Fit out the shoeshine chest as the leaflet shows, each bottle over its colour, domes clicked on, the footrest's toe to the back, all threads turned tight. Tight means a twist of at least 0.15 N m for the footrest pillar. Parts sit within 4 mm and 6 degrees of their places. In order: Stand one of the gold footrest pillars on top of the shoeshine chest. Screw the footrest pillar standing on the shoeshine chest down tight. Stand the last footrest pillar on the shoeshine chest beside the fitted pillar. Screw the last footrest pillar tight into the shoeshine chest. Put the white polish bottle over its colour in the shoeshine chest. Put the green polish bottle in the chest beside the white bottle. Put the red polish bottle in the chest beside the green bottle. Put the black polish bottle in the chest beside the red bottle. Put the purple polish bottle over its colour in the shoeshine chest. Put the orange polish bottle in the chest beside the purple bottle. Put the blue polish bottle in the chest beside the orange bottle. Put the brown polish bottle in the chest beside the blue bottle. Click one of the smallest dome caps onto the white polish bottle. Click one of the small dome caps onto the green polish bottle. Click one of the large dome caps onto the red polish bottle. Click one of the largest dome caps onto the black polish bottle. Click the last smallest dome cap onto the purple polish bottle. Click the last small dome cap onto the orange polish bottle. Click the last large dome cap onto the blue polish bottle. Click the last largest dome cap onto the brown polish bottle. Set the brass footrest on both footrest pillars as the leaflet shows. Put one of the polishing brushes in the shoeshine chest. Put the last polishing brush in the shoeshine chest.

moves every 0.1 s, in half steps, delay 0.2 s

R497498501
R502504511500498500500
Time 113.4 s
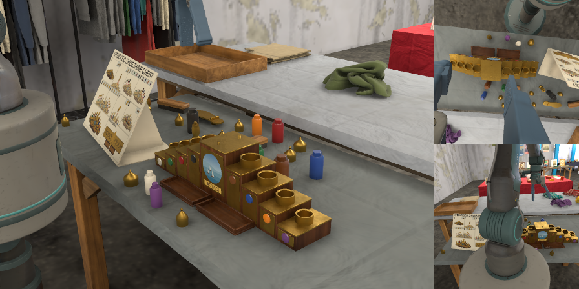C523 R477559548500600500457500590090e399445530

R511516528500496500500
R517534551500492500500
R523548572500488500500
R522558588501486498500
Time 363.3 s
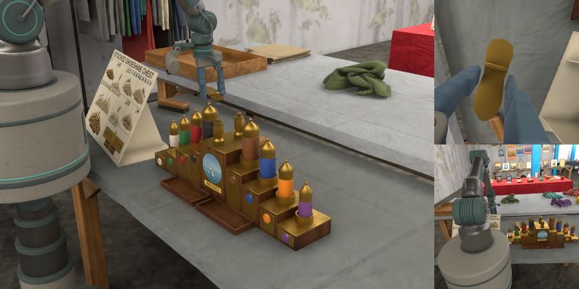C523 R483622658501600501405501470049e434484621

R514434385499536502500
R514436385499536502500
R513440383499536502500
R514442381498536499500
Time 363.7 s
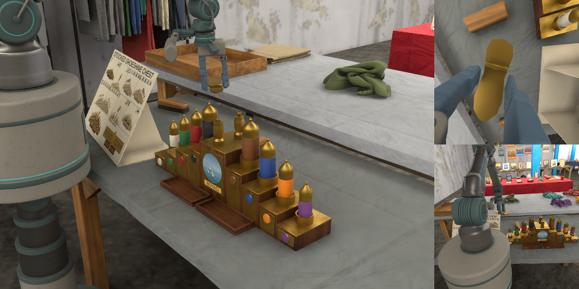C523 R486609635500600501400500496049e432471606

R516446379498538499500
R513448380500538500500
R514450378500538500500
R514452378498538499500
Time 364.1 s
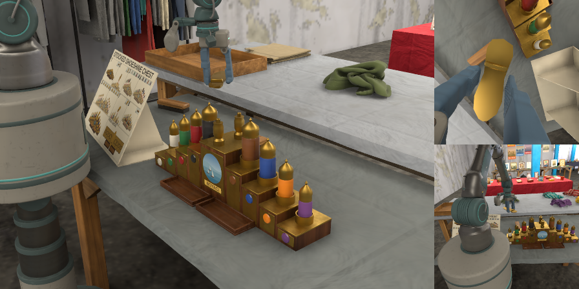C523 R489598610500600501403500523049e429462590

R515456377497540501500
R513462375497540501500
R514466374498540499500
R514472374498540499500
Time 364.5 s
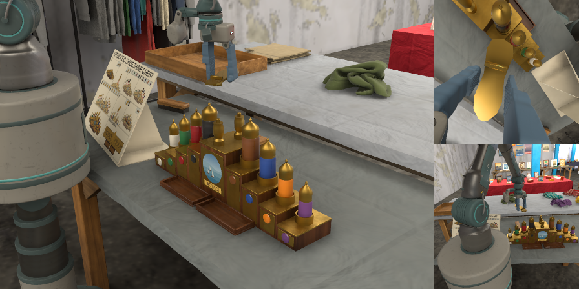C523 R491590584500600501413499549049e426457577

R514482374498540499500
R515496377498538499500
R511518393498532499500
R508536420498526499500
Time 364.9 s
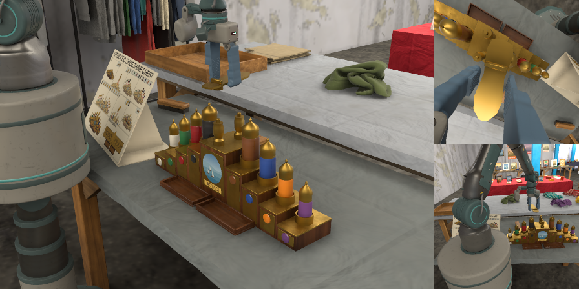C523 R494587558500600501431499572049e426457564

R504542453498516499500
R501538479
R499522494498502499500
R498506499
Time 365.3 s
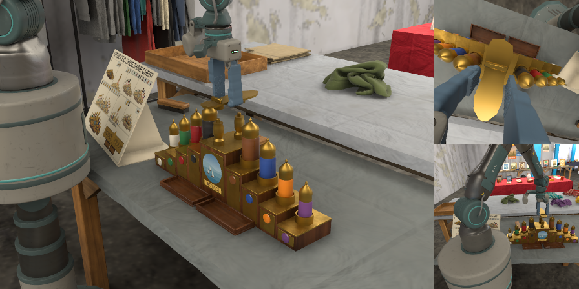C523 R496596546500600501440499580049e431462558

hold
hold
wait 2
R495496504
R495496504499500497500
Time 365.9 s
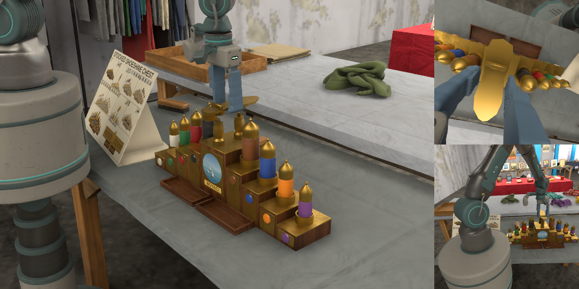C523 R496597546500600501441499580049e432463558

hold
hold
hold
R496502500
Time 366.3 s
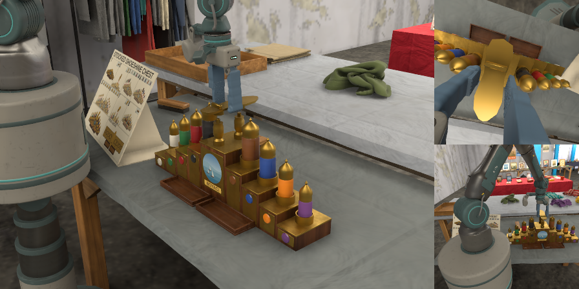C523 R496597547501600501441500580049e432463558

R494510498
R494514498
R496514500
R497516501498500499500
R499518502
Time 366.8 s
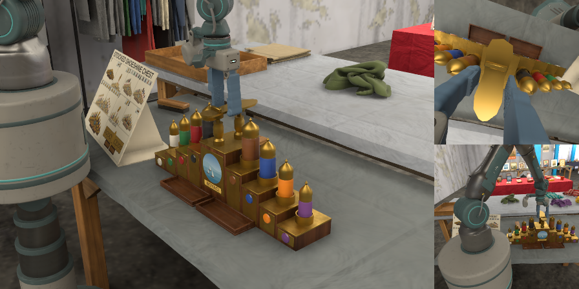C523 R495600546501600501441500580049e433464558

R497510501
hold
hold
R497498501
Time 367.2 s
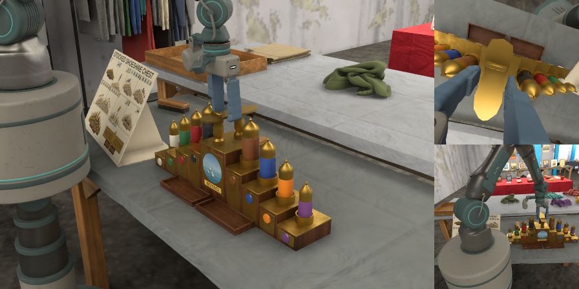C523 R495603546502600500440501580049e435465558

R497498501499500502512
R497496501
hold
R497496501500500500500
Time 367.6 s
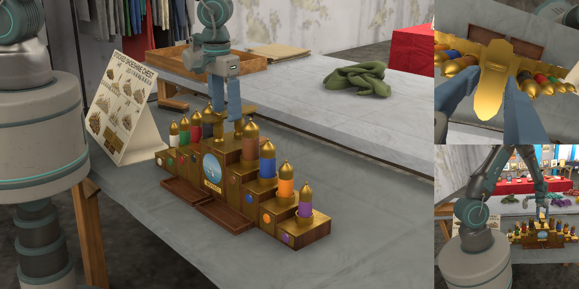C523 R495603546501600500440501580057e435465558

hold
R495494504
R494484506
R494458506
R500432507500508500500
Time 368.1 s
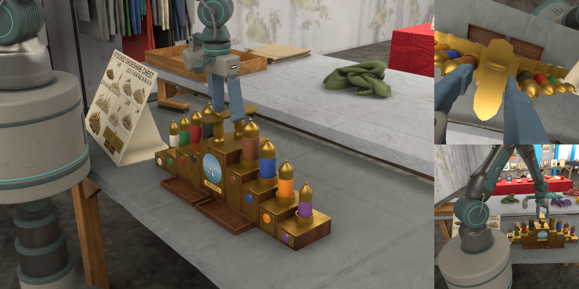C523 R495602547501600500440500580062e434465558

R508430524500536500500
R516444546502564501500
R520468558502580501500
R523484560500584500503
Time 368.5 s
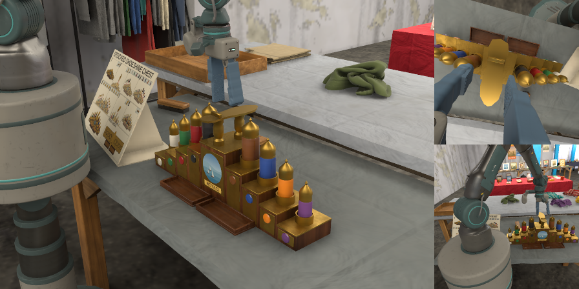C523 R496590550501600500455500589062e428459562

R522496559500584500500
R522502559501584498500
R520506558503584499500
R520510558503584499500
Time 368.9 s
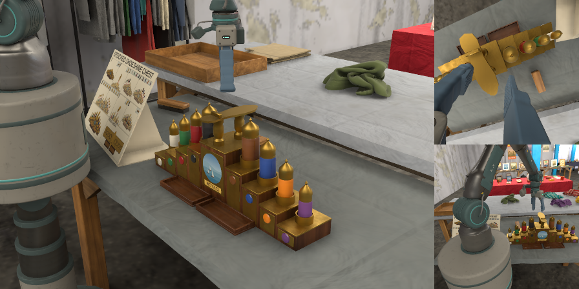C523 R501587562500600500515500599062e430461567

R520514558500584500500
R522516559500584500500
R521522561501584498500
R522524559501582498500
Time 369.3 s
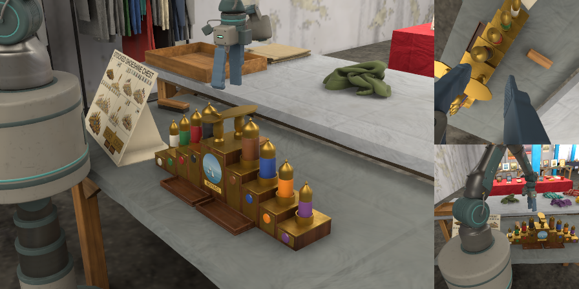C523 R506590574499600500569501572065e435465573

R520530558501582498500
R522536559501584498500
R522542559501584498500
R520550558500584500500
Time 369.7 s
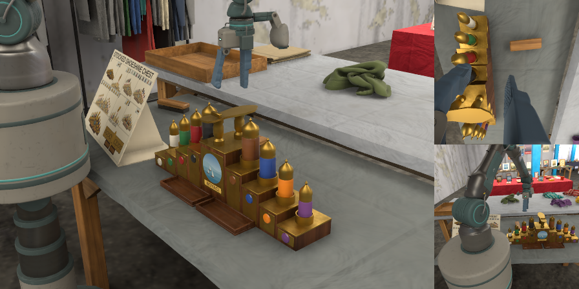C523 R512597587500600500598500519065e441471579

R519564560500584500500
R520580558500582500500
R517596551499572497500
R515606540499558497500
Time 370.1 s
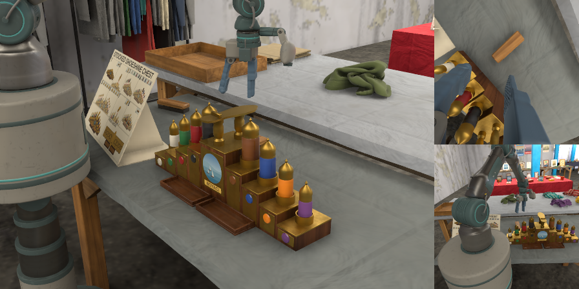C523 R517609599499600500591501458065e449483587

R509602527501540498500
R504588517501524498500
R500568507501512498500
R498548503
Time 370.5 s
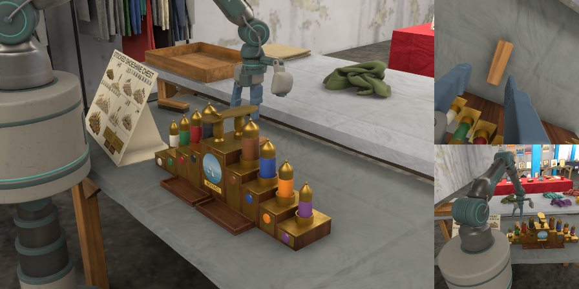C523 R520631607499600500568500427065e457499592

R500524500
hold
hold
hold
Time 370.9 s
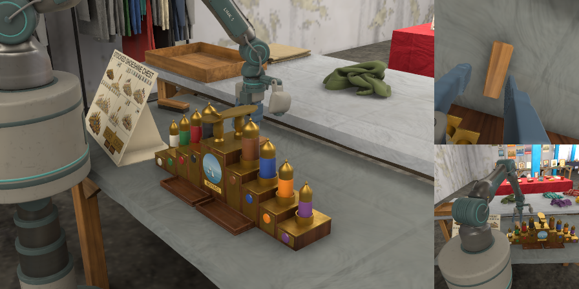C523 R520640607500600500566500425065e459504593

R496514500
R496534500
R494548501
R496546502
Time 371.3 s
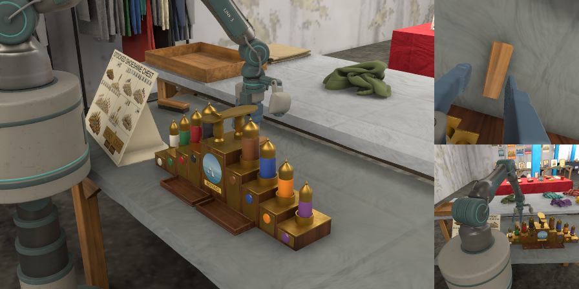C523 R520642607500600500566500425065e460507593

R495532504
R495516504
R496504502
hold
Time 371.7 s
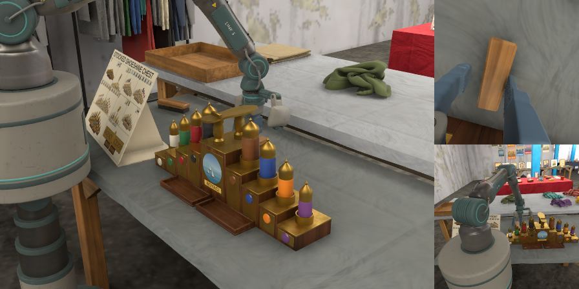C523 R520651608500600500566500425065e462512594

hold
R497496501500498500460
R497496501500498500460
R497496501500500500460
R498498499500500500460
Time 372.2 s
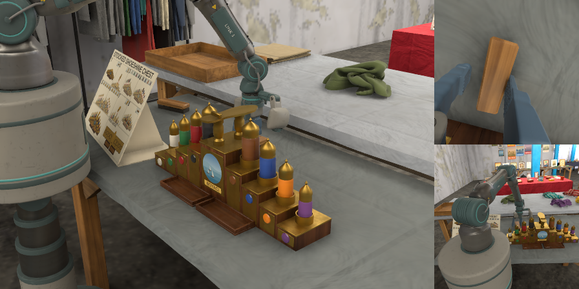C523 R519651608500600500567500426065e462512594

R498498499500500500460
R500498500501500498490
R499498502500500500490
R499498502500500500490
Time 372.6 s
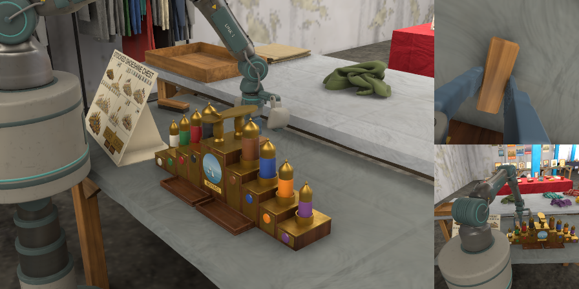C523 R519651608500600500567501426043e462512594

hold
hold
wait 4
R498472499
R497444498
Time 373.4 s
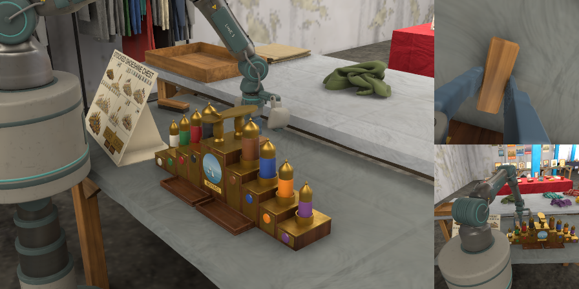C523 R520651608500600500567501425043e462513594

R496414495500502500500
R492398490502504501500
R489382481502508501500
R482376469502512504500
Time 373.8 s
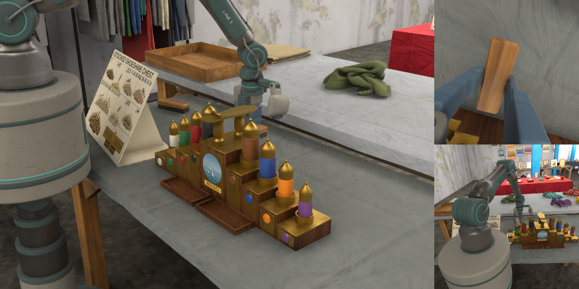C523 R519636607500600501566501425043e458500592

R474380455504516505500
R469386445504520505500
R465396432506526506500
R460404425506530506500
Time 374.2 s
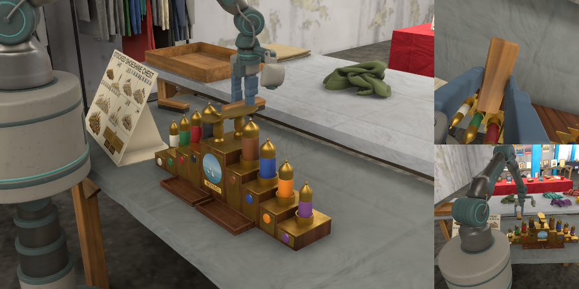C523 R514612598499600504557504418043e448481584

R455414414507532507500
R452422408507534507500
R449434401510538506500
R447442397510540506500
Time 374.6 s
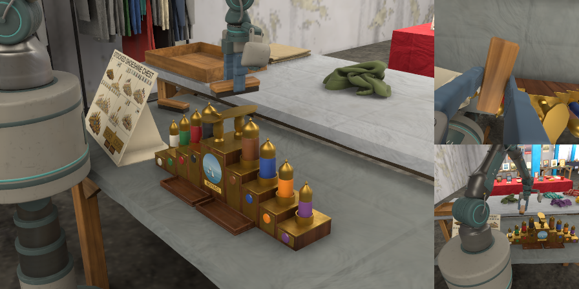C523 R506594581497599510536510407043e437466572

R445452393511540505500
R447458390510542504500
R448468388511544502500
R448476388511544502500
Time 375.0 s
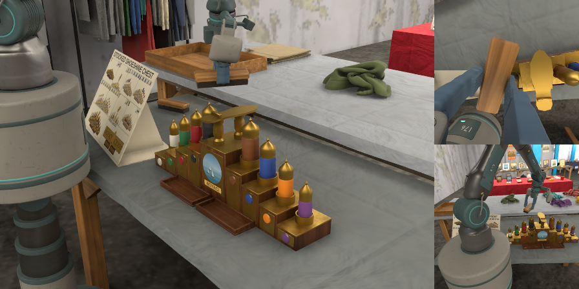C523 R495584559499598519507519402043e425458559

R447488386512544500500
R450498385513546499500
R453510384511548498500
R457522385511548498500
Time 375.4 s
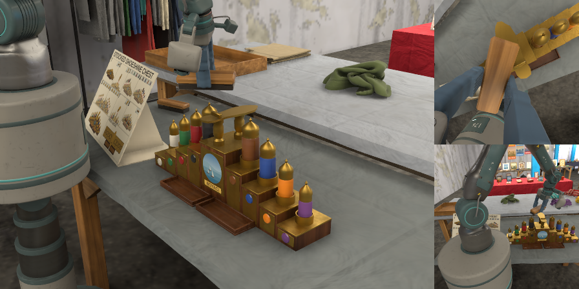C523 R484581535507596528475529408043e417455547

R463544391510548495500
R472564399510548495500
R485584417509544494500
R497600434507538493500
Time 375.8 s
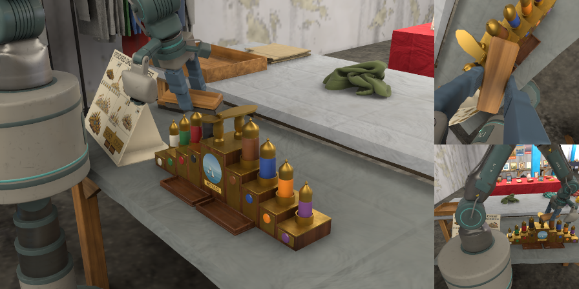C523 R477590512521593532446538425043e415459531

R510614459504530493500
R518620479502524494500
R527620498500518496500
R533616512499512497500
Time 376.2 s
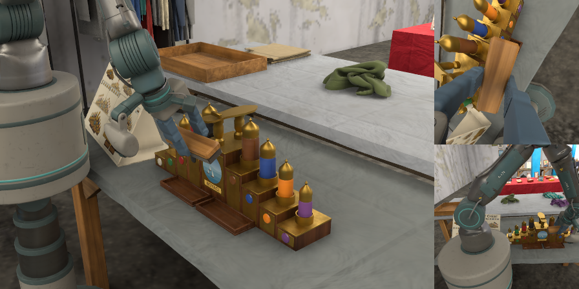C523 R478613501532590530432544441043e423474516

R532604520
R531588522498504499500
R526568522
R519552519
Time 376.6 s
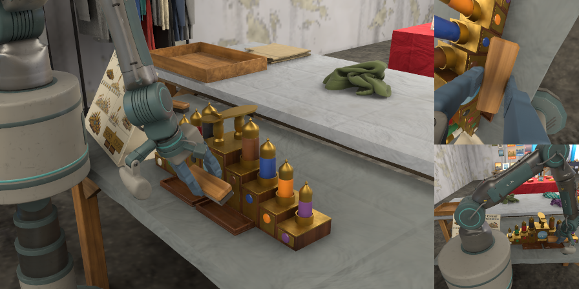C523 R485636504534590528429544446043e434491511

R510528514
R503508507
hold
hold
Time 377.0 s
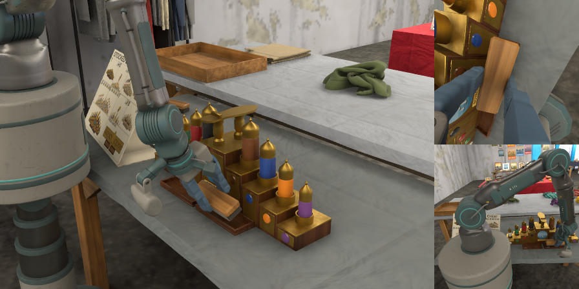C523 R488643506534590528428544446043e438498511

R503500507502500497500
R508504510
R508512510502500497500
R508518510
R505518508
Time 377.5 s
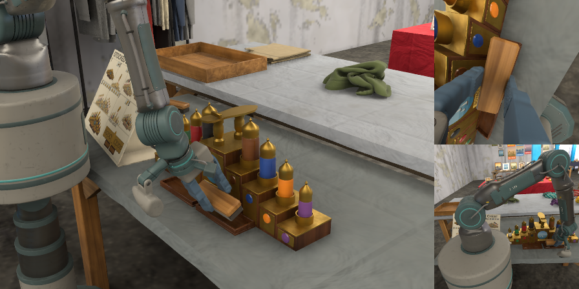C523 R489644507536589529429546446043e439500511

R501514506
R498518503
R497520501
R497512501
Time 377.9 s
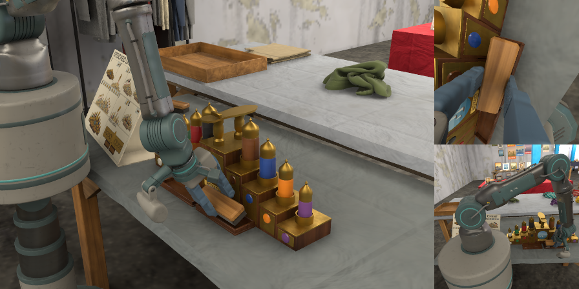C523 R490649509536589529429546447043e441504511

hold
hold
R497504501499500502510
R497504501499500502504
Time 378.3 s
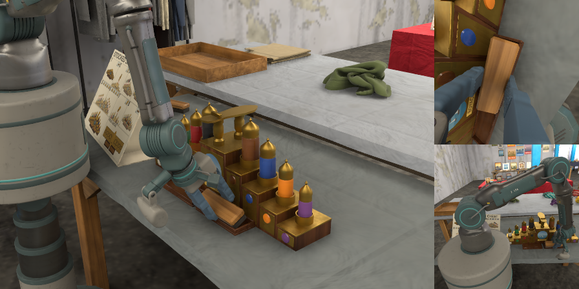C523 R490651509537588529429547447043e441505510

hold
hold
R497502501500500500500
R496498500
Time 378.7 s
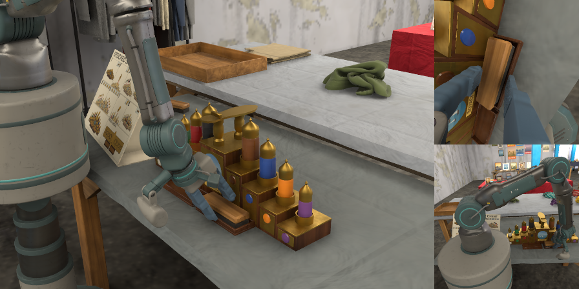C523 R490651509536589529429546446047e441505511

R488478492
R476446482
R466412476
R460388474
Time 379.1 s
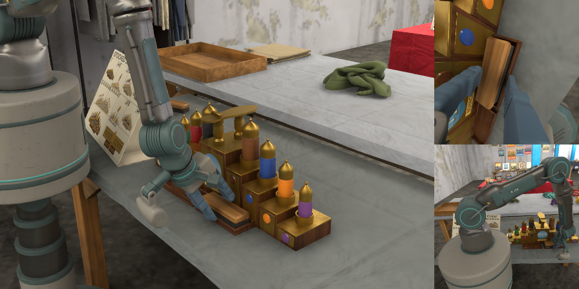C523 R489648507536589529429546446047e439500510

R462374481500496500500
R469368492501492503500
R475368513500484504500
R476370534500478504500
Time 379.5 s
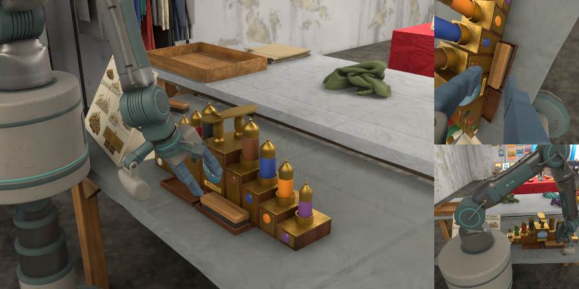C523 R482625503536589529430547445047e427480514

R479378558500468504500
R480392582498460506500
R484410603497452508500
R487428617497446508500
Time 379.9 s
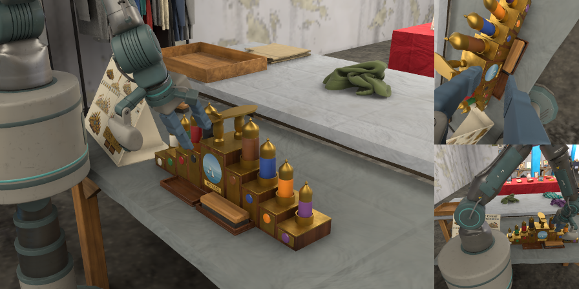C523 R478599511528590533440544433047e417462528

R487446627497444508500
R487460632496442507500
R488470634494440506500
R488480637494440506500
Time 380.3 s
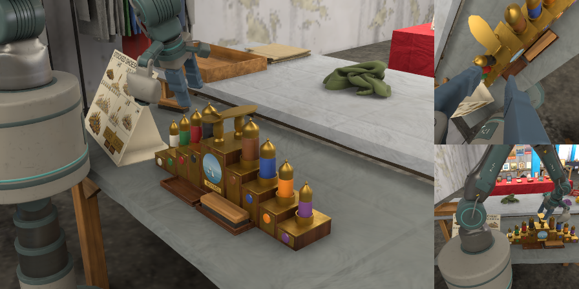C523 R476586535510592538467539414047e415454544

R488490637494442506518
R488496637495442504500
R489500636494442501500
R486504636494442501500
